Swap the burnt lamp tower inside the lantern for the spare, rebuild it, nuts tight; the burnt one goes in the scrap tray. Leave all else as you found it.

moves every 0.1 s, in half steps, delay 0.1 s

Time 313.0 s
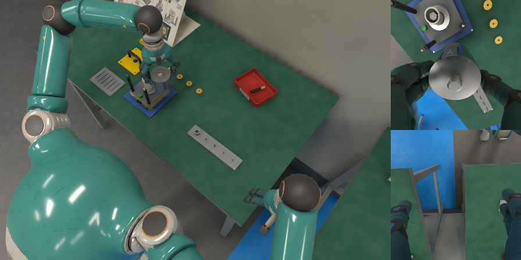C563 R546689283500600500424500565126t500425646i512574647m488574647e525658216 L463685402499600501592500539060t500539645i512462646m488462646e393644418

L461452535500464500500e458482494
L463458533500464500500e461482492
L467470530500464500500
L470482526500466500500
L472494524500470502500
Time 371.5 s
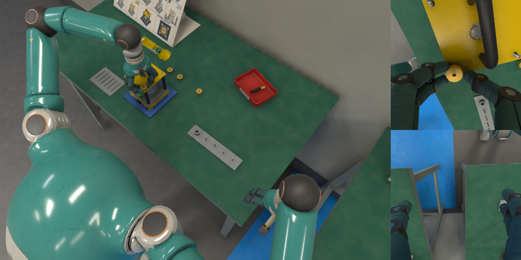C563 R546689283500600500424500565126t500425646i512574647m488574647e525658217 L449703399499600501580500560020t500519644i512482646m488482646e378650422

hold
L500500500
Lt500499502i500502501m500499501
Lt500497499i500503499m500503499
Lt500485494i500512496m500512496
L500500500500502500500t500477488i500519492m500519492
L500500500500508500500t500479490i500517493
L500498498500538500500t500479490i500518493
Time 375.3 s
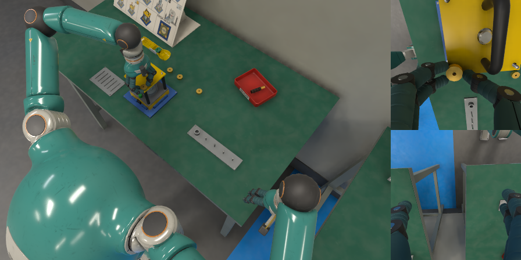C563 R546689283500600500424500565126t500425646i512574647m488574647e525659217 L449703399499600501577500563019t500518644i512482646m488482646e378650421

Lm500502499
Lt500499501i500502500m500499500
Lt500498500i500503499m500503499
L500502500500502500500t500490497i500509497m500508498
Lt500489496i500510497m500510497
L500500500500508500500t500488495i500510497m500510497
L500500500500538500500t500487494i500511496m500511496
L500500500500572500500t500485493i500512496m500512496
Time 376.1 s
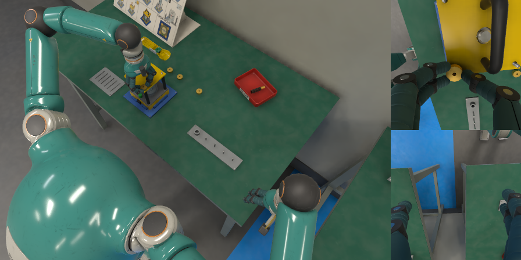C563 R546689283500600500424500565126t500425646i512574647m488574647e525659217 L449703399499600501585500553014t500516644i512485646m488484645e378651422

L500500500500594500500i500511496m500511496e503508505
L500500498500604500500t500485494i500513496m500513496
L498500498500608500500t500484493i500513495
L498500500500610500500t500482492i500515495m500515495e506510503
L498500500500610500500t500480491i500515494m500515494
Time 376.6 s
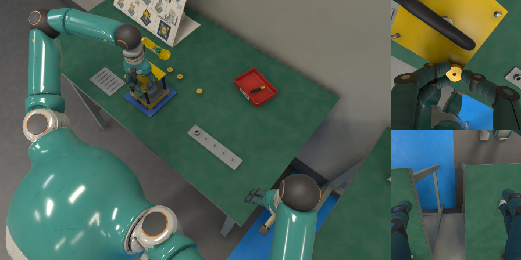C563 R546690283500600500424500565126t500425646i512574647m488574647e525658217 L449703398499600501587502451013t500516644i512485646m488485646e379653423

L498500500500608500500t500481492i500514495
L498502500500610500500t500483493i500513495m500513495e503512505
L498502500500604500500t500485494i500511496m500511496
L498500500500564500500t500486494i500510496m500510496
L500500500500522500500t500487495i500509497m500509497
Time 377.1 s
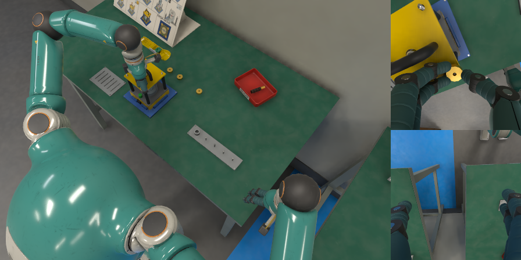C563 R546689283500600500424500565126t500425646i512574647m488574647e525658217 L448703398499600502526502403013t500516644i512485646m488485646e380657424

Lt500488495i500508497m500508497
hold
Lt500492497i500506498m500506498
Lt500497499i500502499m500502499
L500502500500494500500t500501500i500499500m500499500
L500502502500462500500t500502500i500498500m500498500
L502500502500428500500t500502500i500498500m500498500e497488495
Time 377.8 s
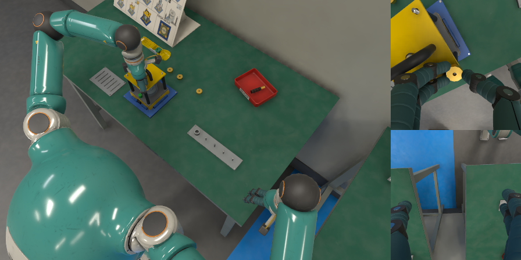C563 R546689283500600500424500565126t500425646i512574647m488574647e525658217 L448703398499600502531502405016t500517644i512484646m488484646e380657424

L502500500500406500500
L500500500500396500500t500501500i500499500
L500500502500390500500i500499500e493486495
L502500502500388500500
L502500502500390500500i500498500m500499500
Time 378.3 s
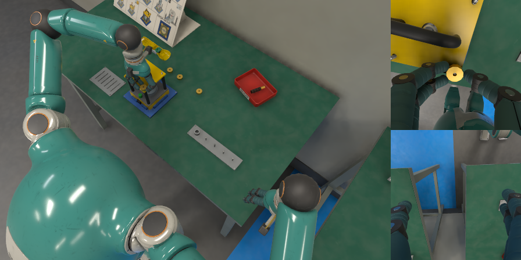C563 R546689283500600500424500565126t500425646i512574647m488574647e525659217 L449703399499600501595502468020t500520645i512482646m488482646e379653423

L500500502500392500500t500501500m500498500e495486493
L500500502500392500500
L500498502500398500500
L500500500500436500500
L500500500t500501500
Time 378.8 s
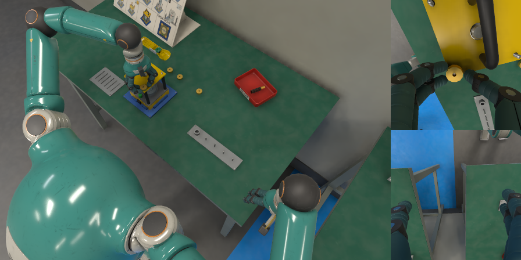C563 R546689283500600500424500565126t500425646i512574647m488574647e525659217 L449703399499600501578500562023t500521645i512480646m488480646e378650422

Lt500501500i500499500
L500500500500500500500t500501500
Lt500500501
Lt500497500i500504500m500503500
Lt500497500m500504500
L500500500500502500500t500499500i500501500m500500501
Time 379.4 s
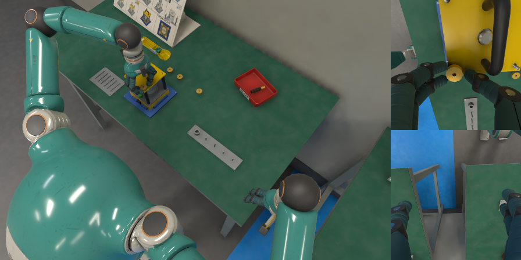C563 R546689283500600500424500565126t500425646i512574647m488574647e525659217 L449703399499600501577500563020t500519645i512482646m488482646e378650422

Lt500492497i500505498m500505498
L500500500500508500500t500483493i500513495m500513495
L500500500500538500500t500473487i500521491m500521491
L500498498500570500500t500474487i500521491m500520491e504502501
L500498498500594500500t500476488i500519492m500519492
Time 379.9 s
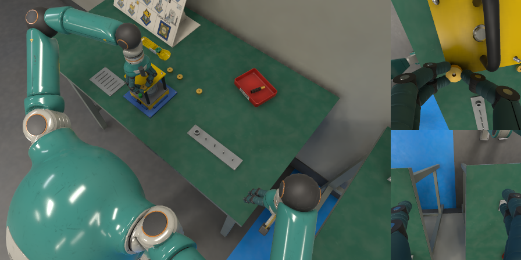C563 R546690283500600500424500565126t500425646i512574647m488574647e525659217 L449703399499600501595501531013t500515644i512485645m488485645e378651422

L500498498500606500500t500478489i500517493m500517493
L498498498500610500500t500480491i500515494m500516494e503510505
L498498498500610500500t500482492i500514495m500515495
L498498498500608500500i500513495m500514495
L498500498500610500500t500484493m500513495e503510505
